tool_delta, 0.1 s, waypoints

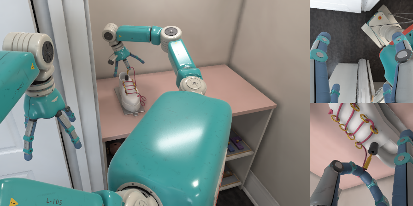R -104 588 1162, 40 91 10, -25 0 97, 0, tips 0 -5 113, 84 0 118, 0 6 113, -78 0 121. L -225 408 440, 1 100 0, 39 0 92, 126, tips 0 73 123, 73 0 123, 0 -73 123, -73 0 123. Base. Camera 761, 3 57 82, 100 -5 0

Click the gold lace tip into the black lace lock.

R502500503500500500500t500506494i502500499m500490492r501500500 L499500500500501500500 B500500500
